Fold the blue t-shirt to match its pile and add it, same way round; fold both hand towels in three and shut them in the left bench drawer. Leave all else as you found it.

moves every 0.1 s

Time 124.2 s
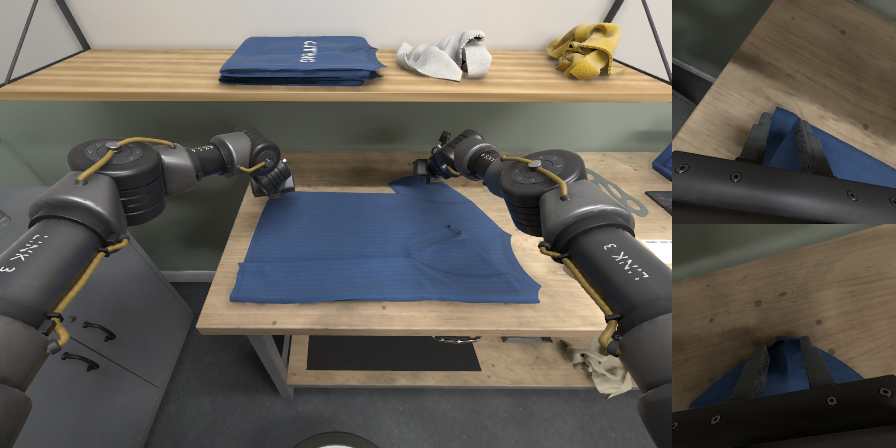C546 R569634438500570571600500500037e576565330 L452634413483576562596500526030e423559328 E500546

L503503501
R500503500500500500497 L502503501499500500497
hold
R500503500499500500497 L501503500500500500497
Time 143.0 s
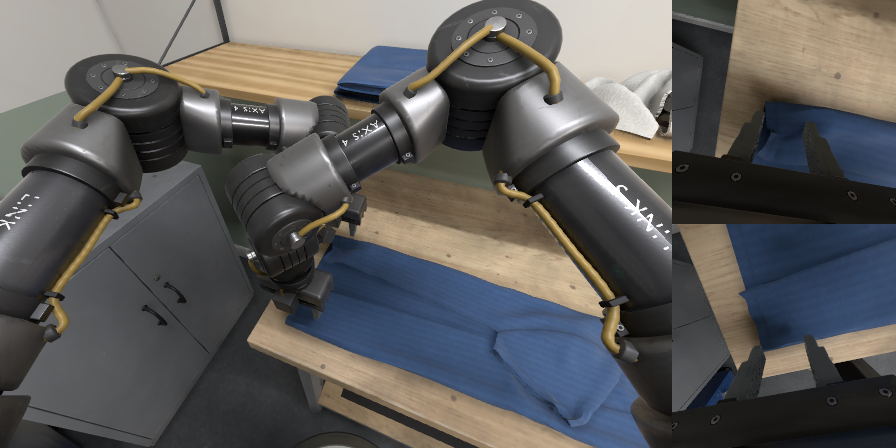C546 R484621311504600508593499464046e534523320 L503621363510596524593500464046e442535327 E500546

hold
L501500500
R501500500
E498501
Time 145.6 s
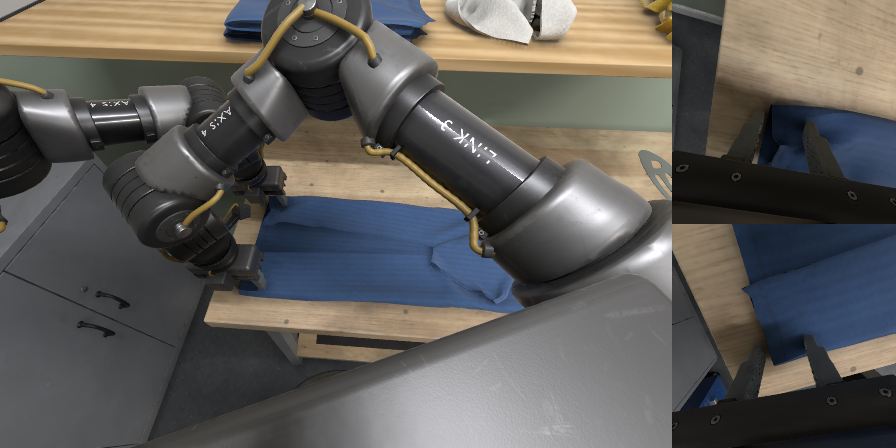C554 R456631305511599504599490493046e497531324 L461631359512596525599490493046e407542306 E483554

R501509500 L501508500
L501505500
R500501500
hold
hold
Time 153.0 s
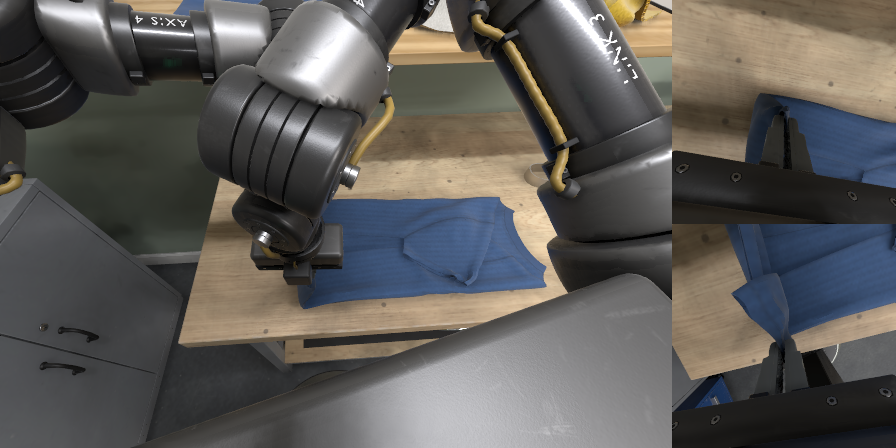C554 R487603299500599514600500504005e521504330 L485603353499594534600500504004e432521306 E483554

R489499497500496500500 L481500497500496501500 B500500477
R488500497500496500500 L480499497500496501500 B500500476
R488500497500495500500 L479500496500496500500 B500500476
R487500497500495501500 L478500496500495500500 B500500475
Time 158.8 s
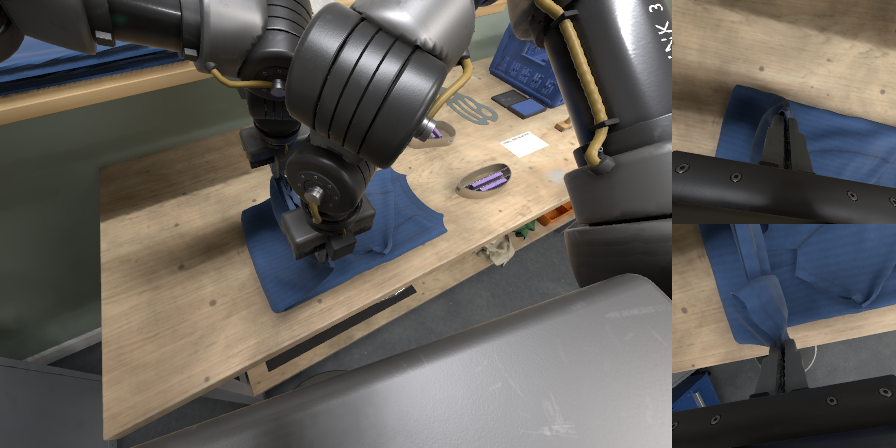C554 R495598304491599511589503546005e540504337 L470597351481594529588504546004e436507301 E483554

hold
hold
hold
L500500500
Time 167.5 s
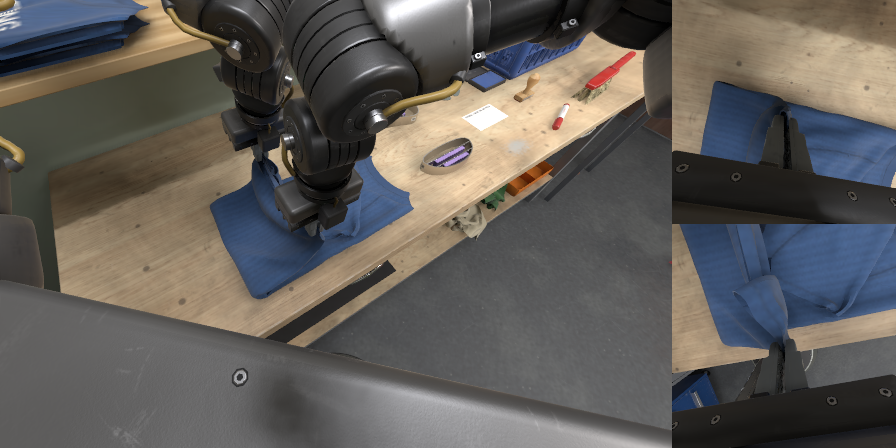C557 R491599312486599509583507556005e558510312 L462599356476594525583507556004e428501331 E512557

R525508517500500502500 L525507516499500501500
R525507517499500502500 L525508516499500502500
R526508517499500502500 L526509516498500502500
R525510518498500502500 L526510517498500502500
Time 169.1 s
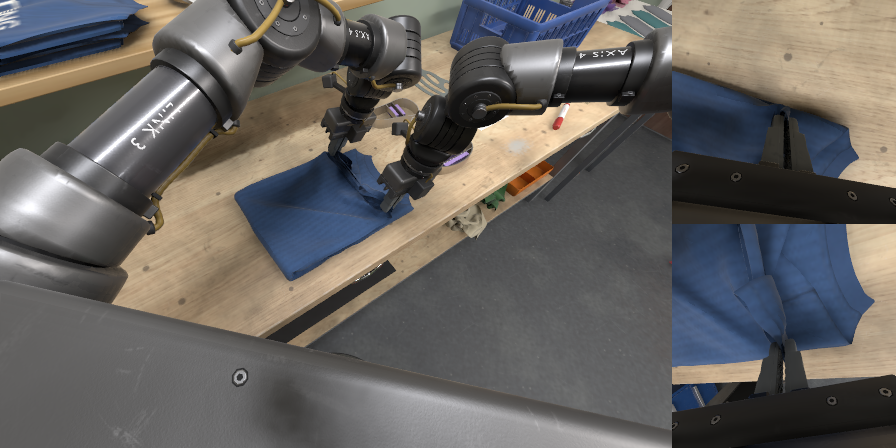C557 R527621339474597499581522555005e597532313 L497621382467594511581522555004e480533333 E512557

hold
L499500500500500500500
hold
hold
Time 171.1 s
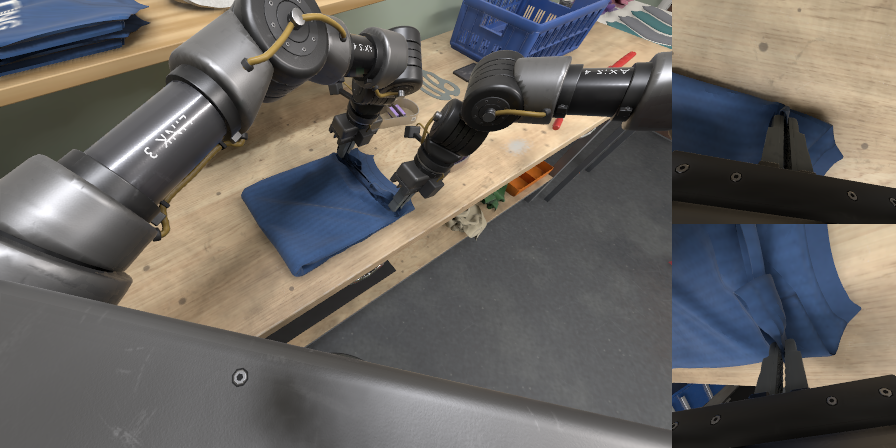C557 R532626342467594494579531553005e602538312 L503626386473595515582514556004e481537333 E512557

R503500501502500498517 L502501501501500498518
R505500503504500494500 L505501502502500496500
R509501506505500491500 L510501505505500494500
R513501509505500488500 L515502508508500491500e484501508
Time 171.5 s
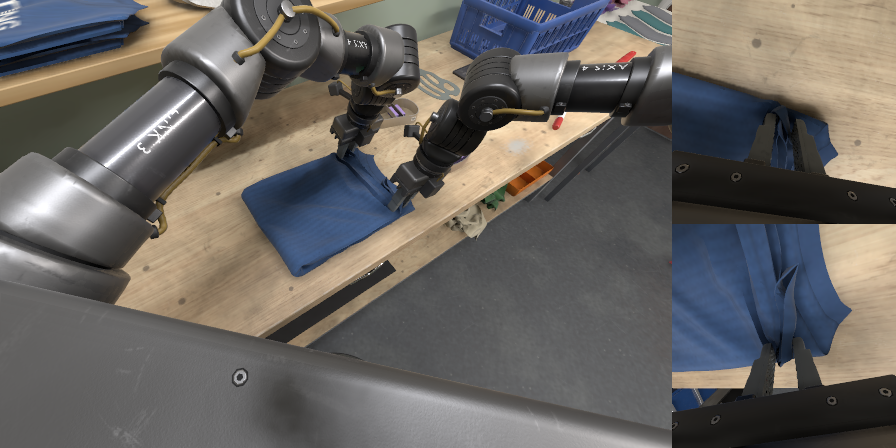C557 R534626344474596498581523555022e600536312 L505626387478596519582508556022e478536334 E512557

R518501512505500487500 L518502511510500490500
R519500513505499488500 L519500512510500489500
R520499513504499491500 L521498512508500490500
R519497512503500493500 L520496511507500490500
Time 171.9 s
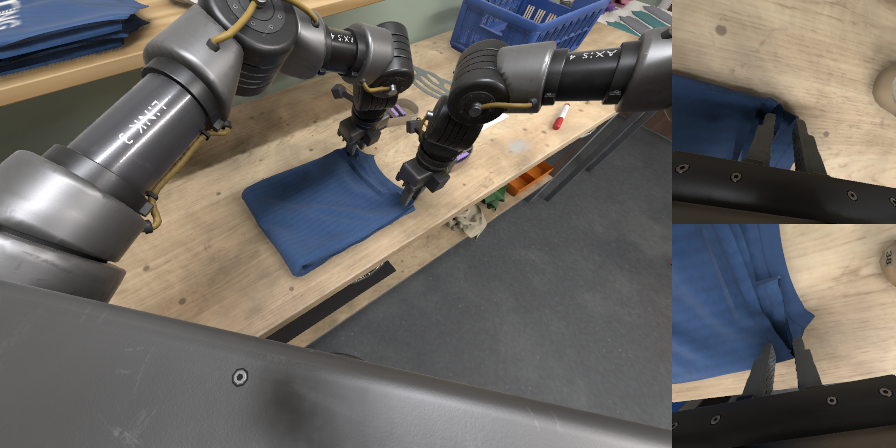C557 R542626349489599505582506556022e596531313 L513626391491595531582489556022e473536337 E512557

R514495509502500495500 L515495507505500493500
R508492504501500496500 L508492504503500495500
R502487501500500497500 L503487501502500497500
R499483500 L500483499
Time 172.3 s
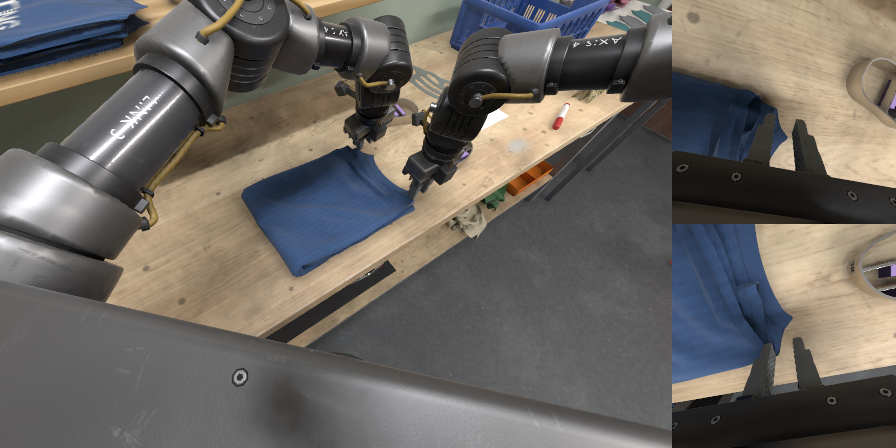C557 R546623351495600507583500556022e594528313 L517623393499593536581480555022e470535338 E512557

R499483500 L500483499
R500486500499500500500 L501486499
R501493499 L500492500
hold
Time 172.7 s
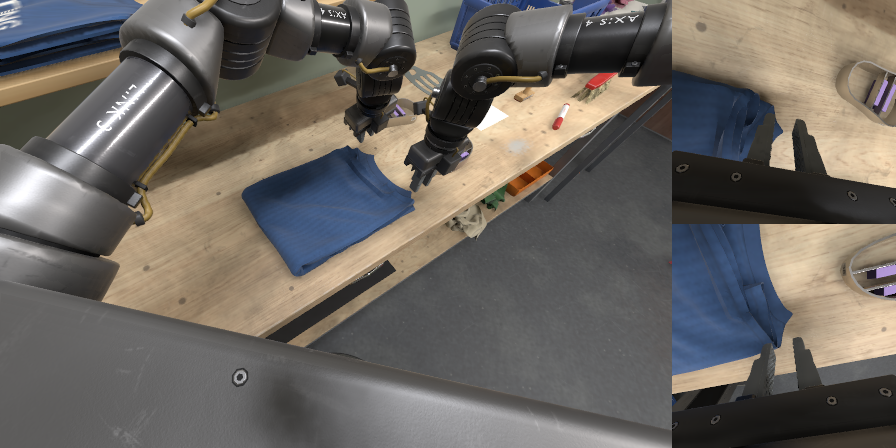C557 R545617351496600506583500556022e593524313 L517617393499593537581479555022e469531338 E512557

hold
L500500500
R499499500
R499499501 L498500500 B500500498
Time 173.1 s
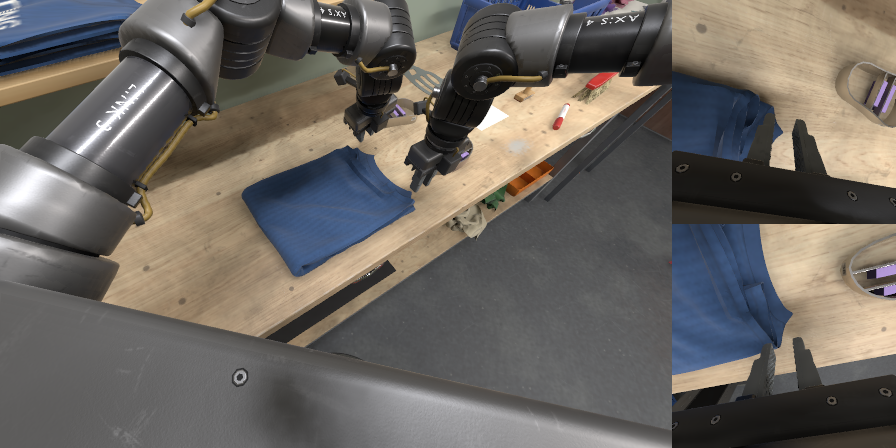C557 R545617351496600506583500556022e593524312 L517617393499593537581479555022e469531337 E512557

R497500501 L496500500 B500500495
R496500501500499500500 L495499501 B500500491
R495500502 L493499501500499500500 B500500487
R494499503500498500500 L491500501500498500500 B500500484
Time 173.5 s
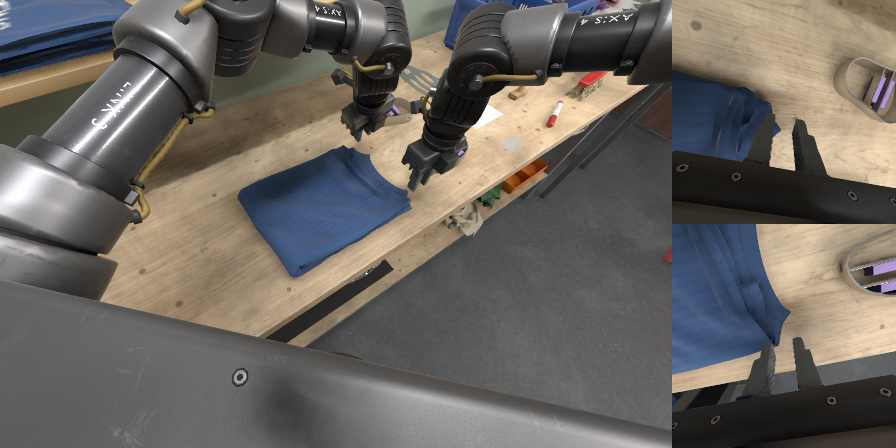C557 R544617352496600506582500557022e592524313 L515617394499593537581479555022e468531338 E512557

R491500503500498500500 L488500500500498500500 B500500482
R487500504500497500500 L484500501500497500500 B500500480
R484500504500497500500 L480499502500496500500 B500500478
R483500505500496500500 L478500502500496500500 B500500477
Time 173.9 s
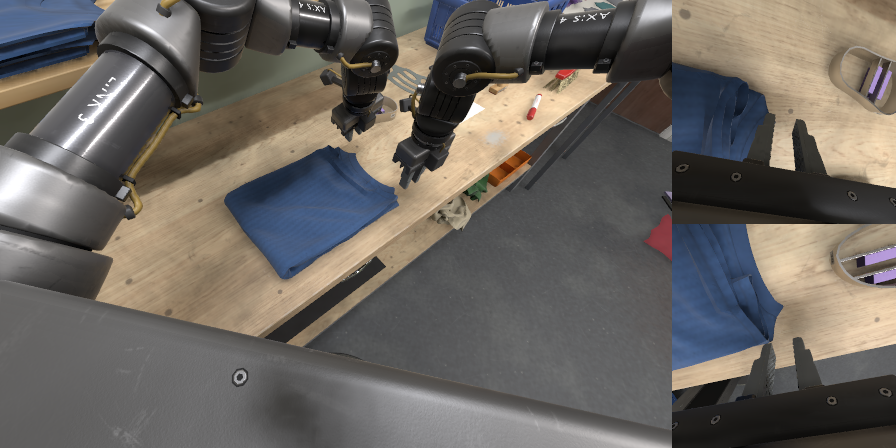C557 R539617354496600505580500560022e587525314 L509617394497593537578479559022e462530339 E512557

R482500505501496500500 L476500501500496500500 B500500477
R481500505500496500500 L475500500500496500500 B500500478
R480500505500496500500e479499504 L475500500500496500500 B500500479
R480500505500496500500e479498503 L474500500499496500500 B500500481
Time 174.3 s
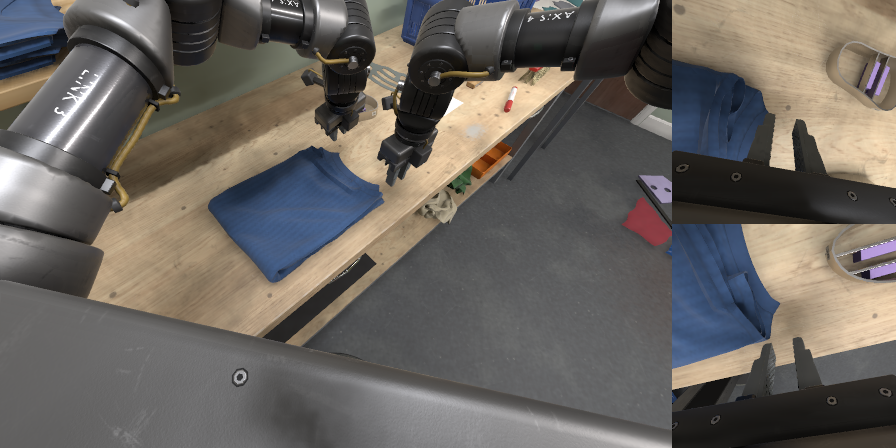C557 R531617356495600505576500565022e579525316 L498617394495593537575479563022e453529341 E512557

R481499505501496500500 L475500500499496500500 B500500483
R483500504500496500500 L478500499500497500500e484494501 B500500487
R485500503500497500500 L481500499500497500500e486495501 B500500490
R487500502500498500500 L483499499500497500500 B500500493
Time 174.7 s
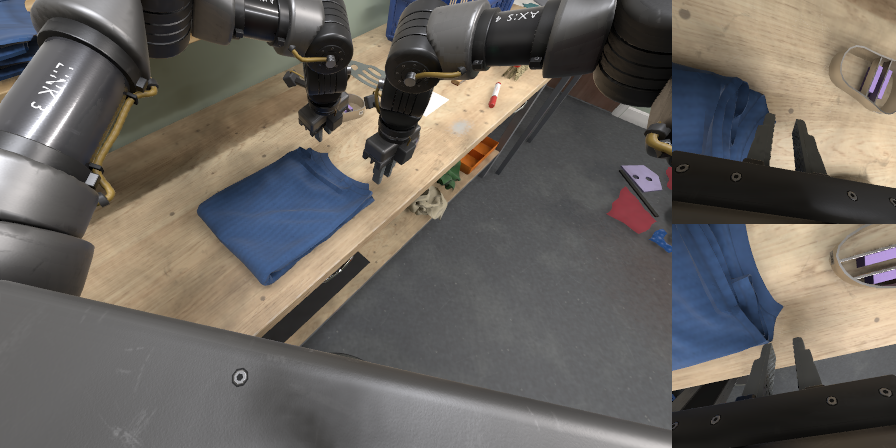C557 R524618357495600505573500569022e572525317 L489618394493593536571479567022e446527342 E512557

R489499502500498500500 L487500499500498500500
R492500501500498500500 L489500500500498500500
R494500501 L492500500
R495500501500499500500 L494499499500499500500
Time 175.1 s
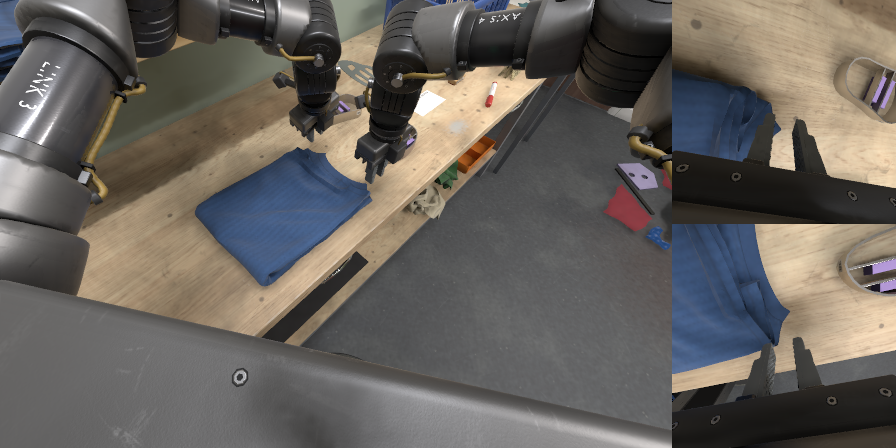C557 R520618358495600505571500570022e568526317 L485618394493593536569479569022e442527342 E512557

hold
hold
hold
R500499499500504500534 L500500499500500500540
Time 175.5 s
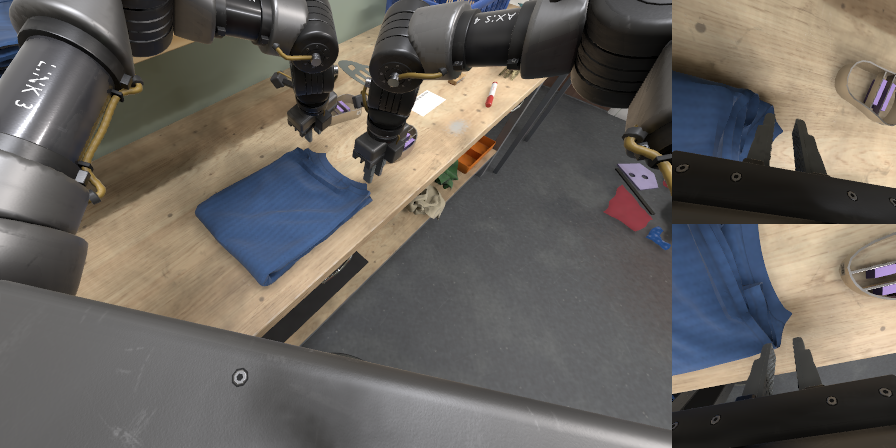C557 R520618358495600505571500571022e567526317 L484618394492593536569479569022e441527342 E512557

R500499499500509500500 L499499499
R500498499499514500500 L498498498499500501500
R500498498499517500500 L498498498498500501500
R500498498499519500500 L499499498498500501500
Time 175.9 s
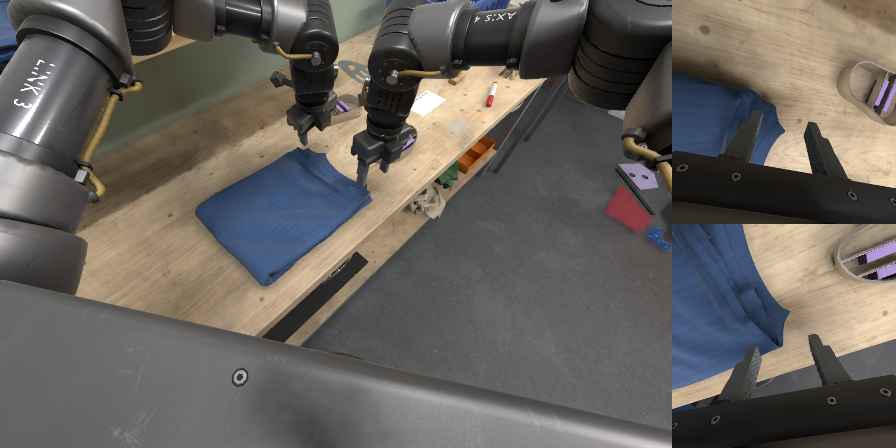C557 R520617358496600505582501557056e567526317 L483617393492593535569481569057e441526342 E512557

R500498498499520500500 L498499497498500501500
R501498498499520500500 L498499497
R500498498499519500500 L498499498499500501500
R500499498499519500500 L498499498498500501500
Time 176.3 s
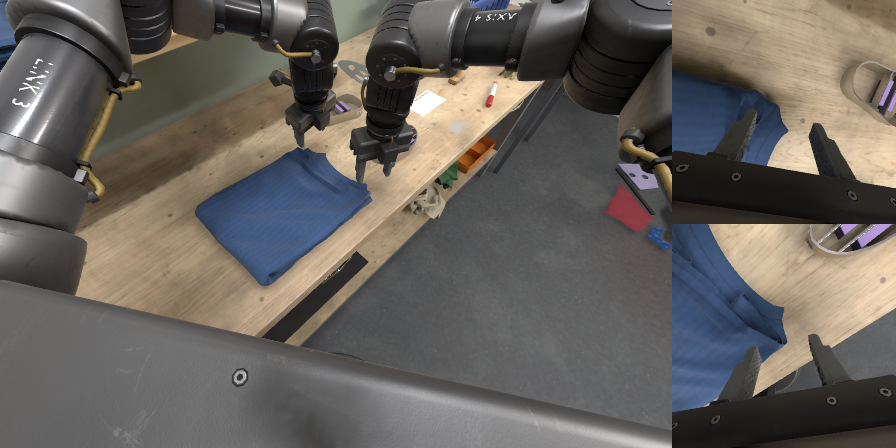C557 R520616357497600504595501531056e568528318 L482617392491594533570483570062e441526342 E512557

R499499498499519500500 L498499498498500501500
R500499498499520500500e498500500 L498499498498500501500
R500499499499520500500e496495499 L498499497
R500499498499519500500 L498499497499500501500
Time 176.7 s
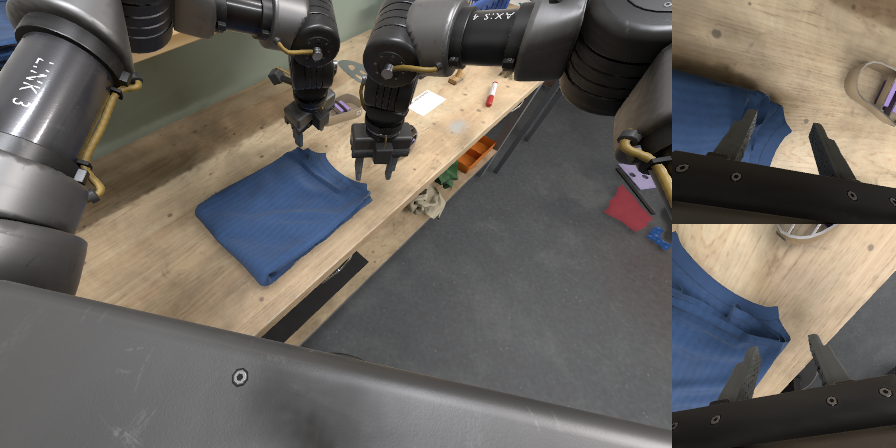C557 R520616356498600503600502503056e567528318 L482616391489595530570486570062e442525342 E512557

R499499498499519500500 L498500498499500501500
R499500498499520500500e497500500 L499500498498500502500
R499500499499520500500e495495499 L499500498
R500500498499519500500 L499499498498500501500
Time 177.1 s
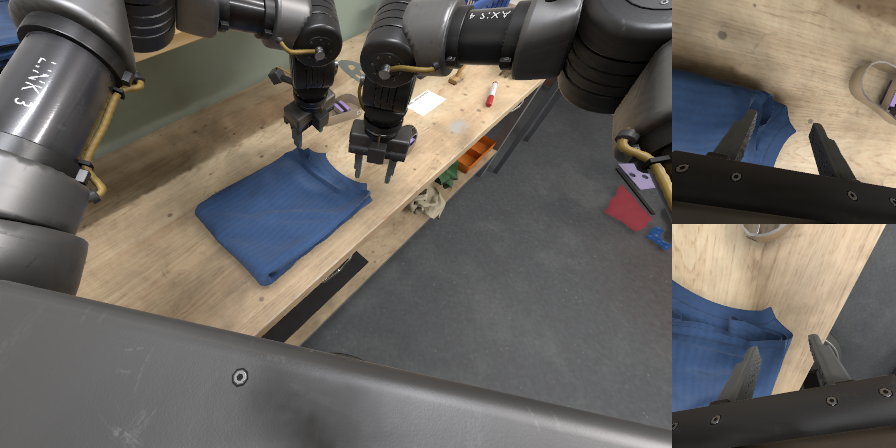C557 R519616356499600502597501475056e566527317 L481616390487595528570489570062e443525341 E512557

R499499498499519500500 L498499498
R499500498499520500500e498500500 L498500498499500501500
R499500499499520500500e496496499 L499500499498500501500
R500499499499519500500 L499500499498500501500
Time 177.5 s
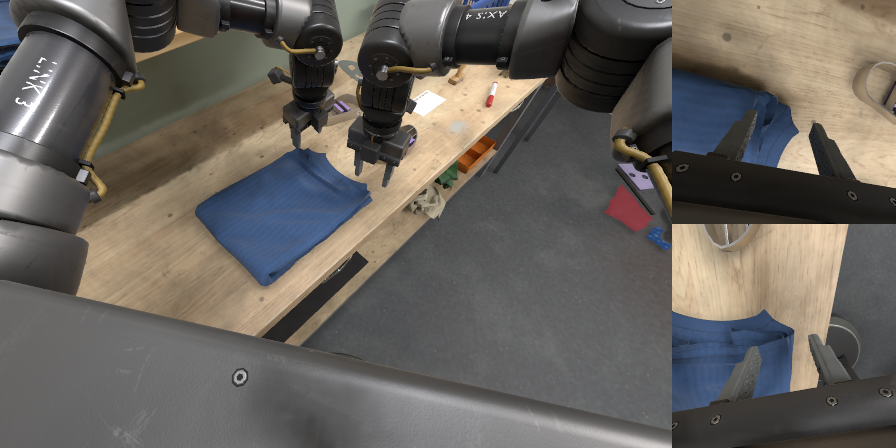C557 R519616355500600501586501448056e565527317 L480616390486596526570491571062e443525342 E512557

R500499499499519500500 L499500498499500501500
R499500498499519500500e499500500 L499500498499500501500
R499500498499519500500e497495499 L499500498498500501500
R499500499499519500500 L499500498498500501500
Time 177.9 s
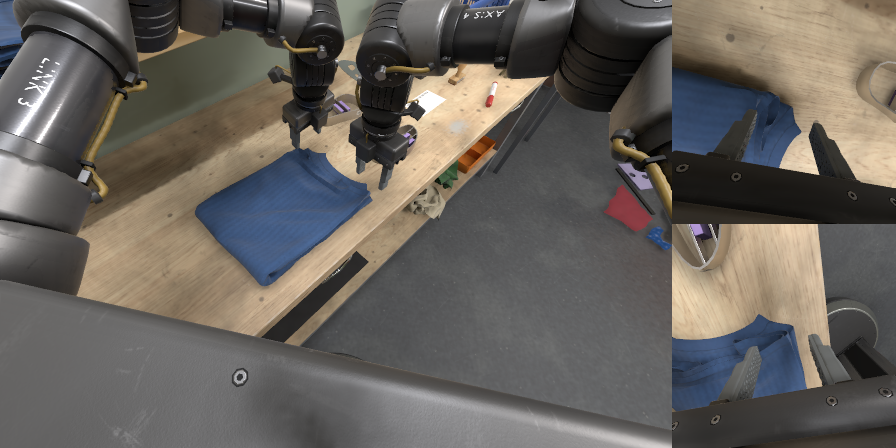C557 R519616354500600500568500427056e564527317 L480616389485596524570493571062e444525341 E512557

R499500499498519500500 L499500499498499502500
R499501499498520500500 L499501499
R499501499499520500500e498500500 L500501499498500501500
R499502498499519500500 L499501499498500501500
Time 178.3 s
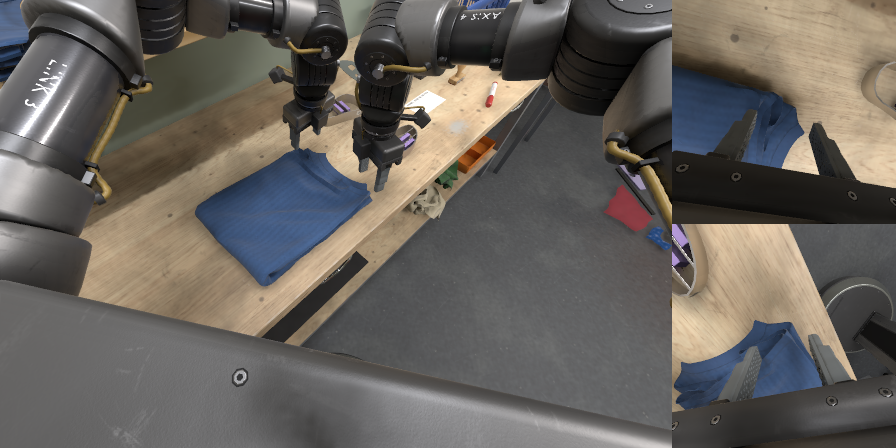C557 R518616354499600498544498410056e564528318 L479617389483596521570497571062e446526341 E512557

R498501498498519500500e497500500 L499501499498500502500
R498501499498519500500 L498502498
R498502499498520500500 L499502498499500502500
R498503499499520500500e499500500 L499502499498500501500
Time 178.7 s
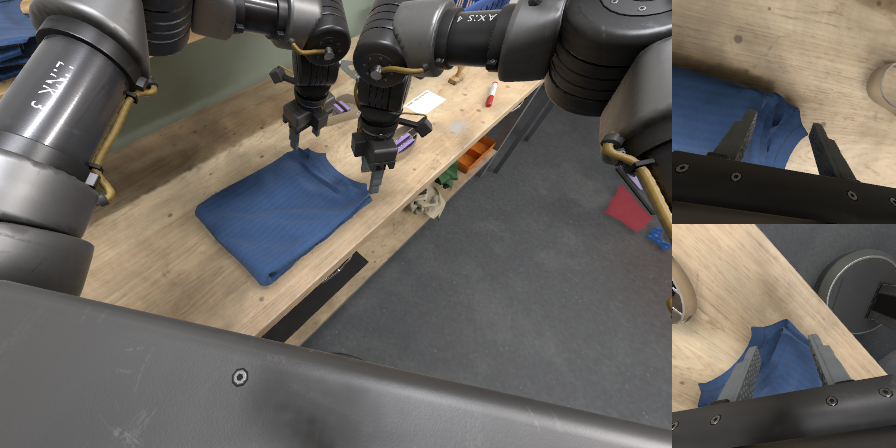C557 R517617354498600496518496402056e563529318 L479617388481596519570500572062e448526341 E512557

R499503499499519500500 L500502499498500501500
R499502499499519500500 L499502499498500501500
R498502499498520500500 L499502498499500502500
R498503500498520500500e499504501 L499502499499500502500
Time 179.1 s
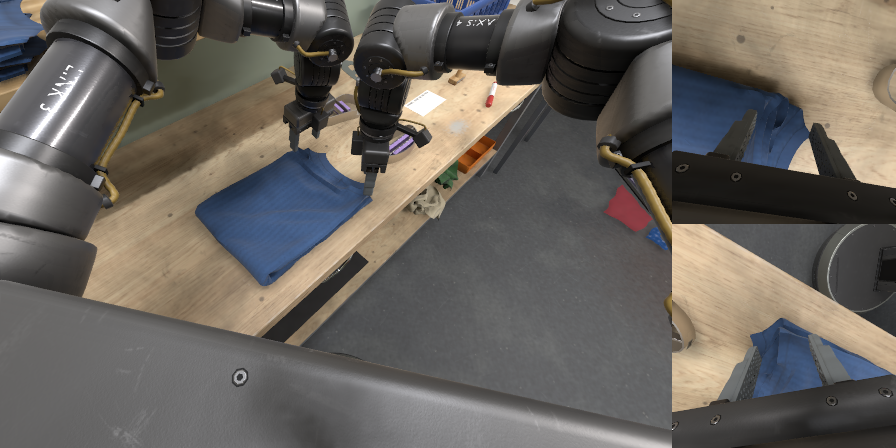C557 R517618353497600494489494401056e563530318 L479618388479596517570503571062e449527342 E512557

R498503500498519500500e498499500 L499502499498500502500
R498503500499519500500 L499502499
R498503499499519500500 L499503499498500501500
R498503499498520500500 L499503499498500501500
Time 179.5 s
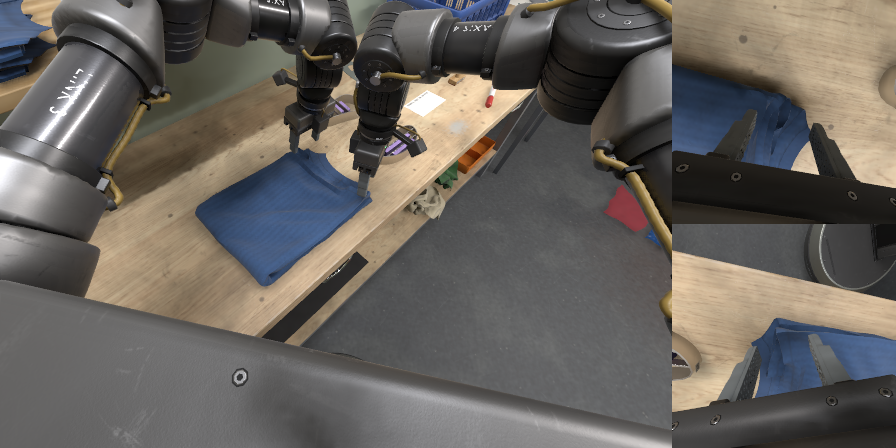C557 R516619353495600493462492408056e563532319 L478620388477596514570506571062e452529342 E512557

R498504500498520500500 L500503499
R498504500499519500500e501505501 L500503500499500502500
R498504500499518500500e501497499 L499503500498500502500
R498503500499515500500 L500503499
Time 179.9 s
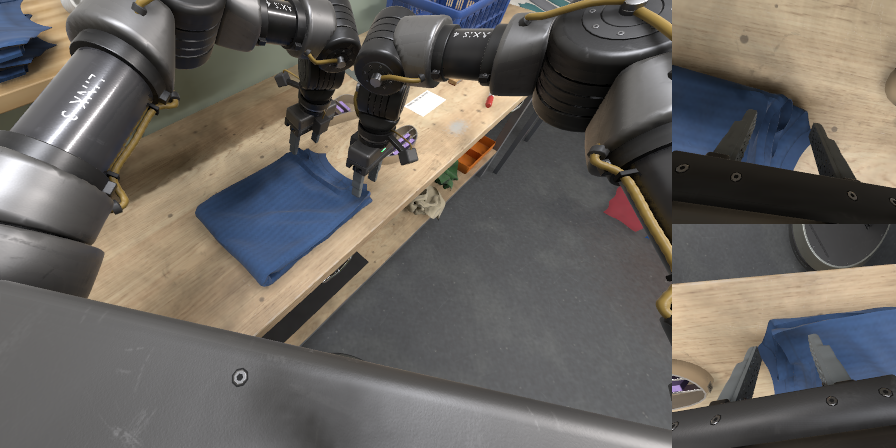C557 R515621353493600493438490422056e564533319 L478621387475596512570510571062e454530341 E512557

R498502500499511500500
R499501500500506500500
R500500500500502500500
hold
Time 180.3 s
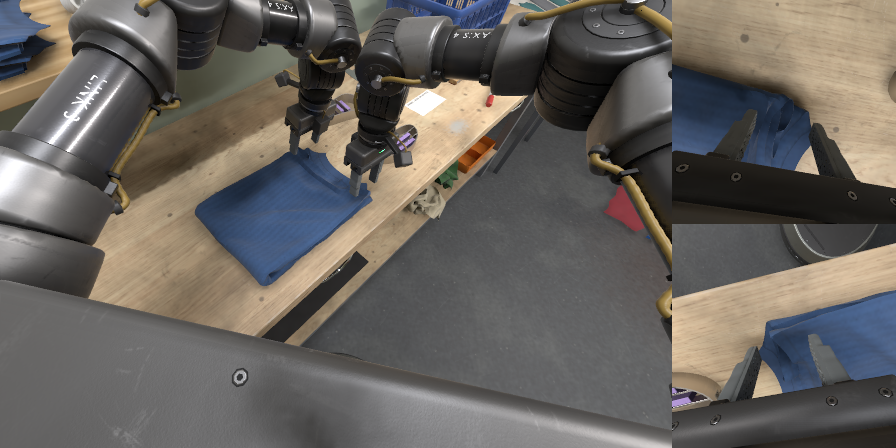C557 R515621353493599493430490429056e564533319 L478621387475596511570510571062e454530341 E512557

hold
R500502500500500500507 L499502500500500501514
R499504501499500501500 L499505501
R499507501 L499507501499500501500
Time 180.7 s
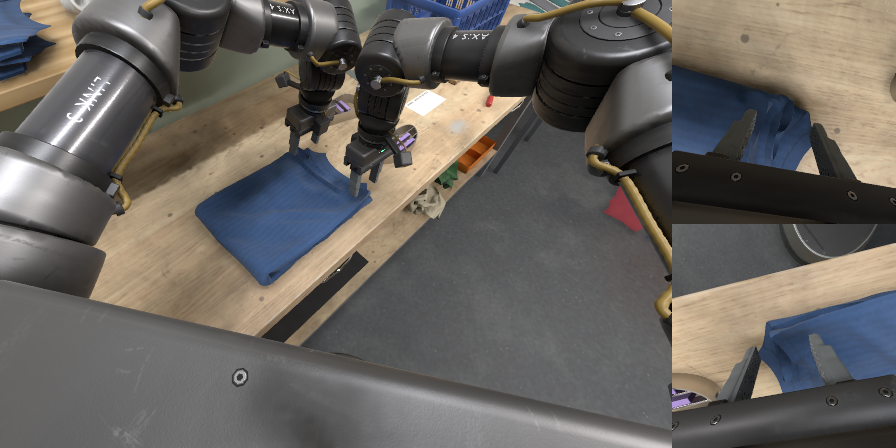C557 R515622354492599492430489429063e563534319 L478622387474596511569511571070e455531341 E512557

R499509502499500502500 L500508502
R499510502499500502500 L500509501
R500509501499500501500 L500510500
R500509500 L499509500499500500500
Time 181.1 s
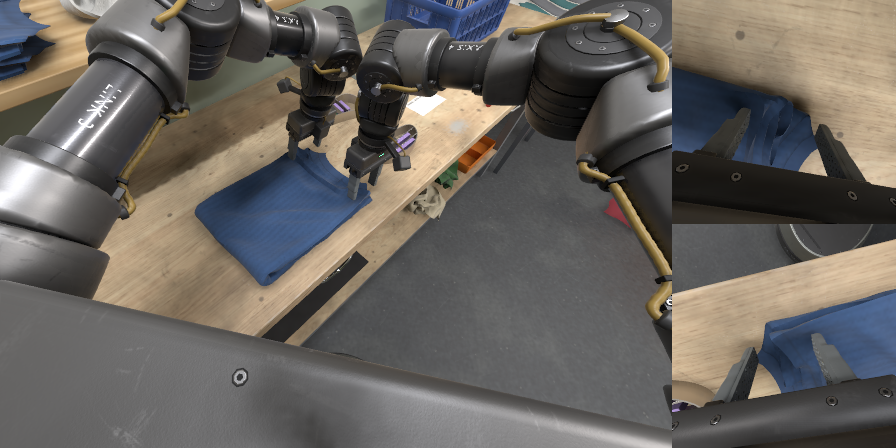C557 R514626354490599490430486429063e563537319 L477626388474596510569512571076e456534342 E512557

R499510500 L499509500
R500510500 L500509500
R500509500 L501509500
R501508500 L501507500
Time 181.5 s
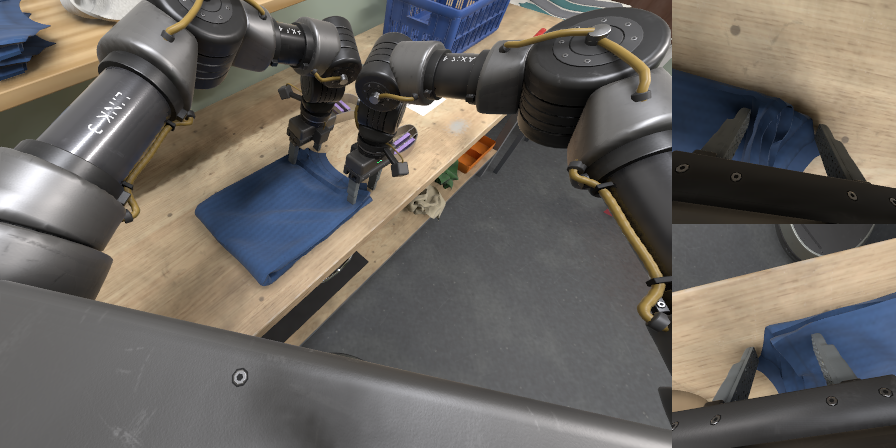C557 R514630354490599490430486430063e563540320 L478630388474596509569512571076e457537342 E512557

R500506499 L500505500
hold
R500502500
hold
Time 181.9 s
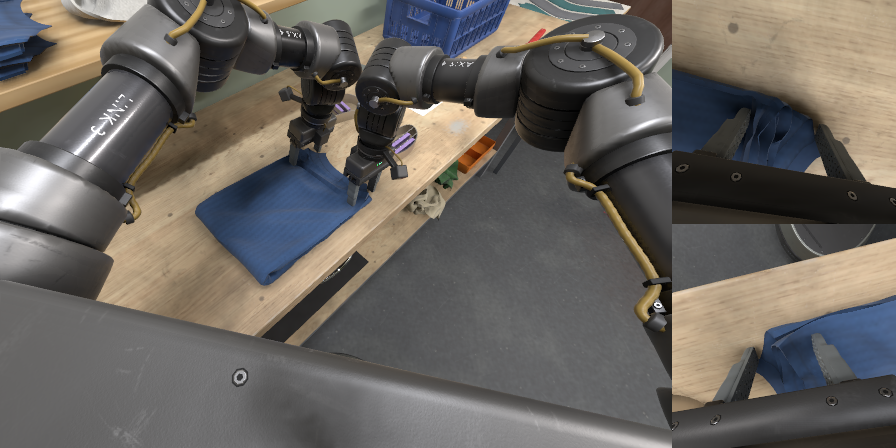C557 R514631354490599491430486430063e563541320 L478630388474596510569512571076e457538342 E512557

hold
R499502499499500500493 L498503498500500500493
R497502497 L496503496
R496502496 L495503495
R495502495500500500504 L494502495500500501493
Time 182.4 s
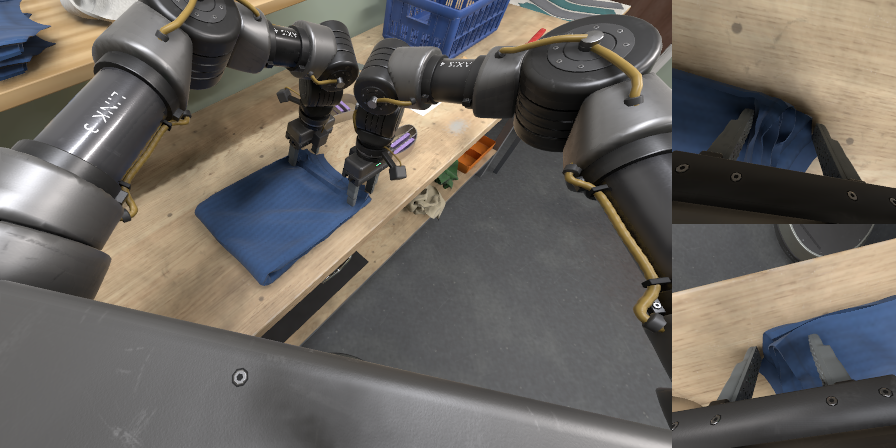C557 R513631354490599490430486430056e562541320 L477630387474596510569511571069e455537343 E512557

R495502496500500500493 L494502495
R495502496 L494502495499500500493
R495502496 L494502495
R496502496500500500504 L495502495500500500493
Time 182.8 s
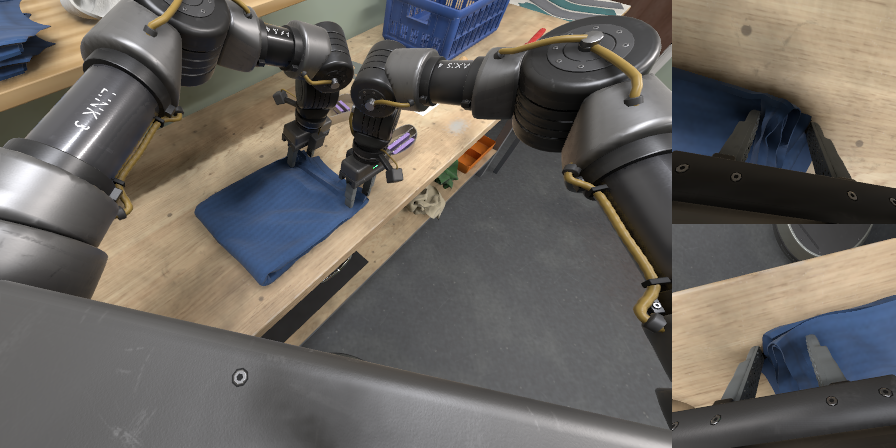C557 R511631352490599490430486430049e562542320 L474631385474596510570512571055e452536343 E512557

R498502497500500500493 L496502497
R499502498 L498502499500500500493
hold
R500502500500500500493 L500502500499500500493
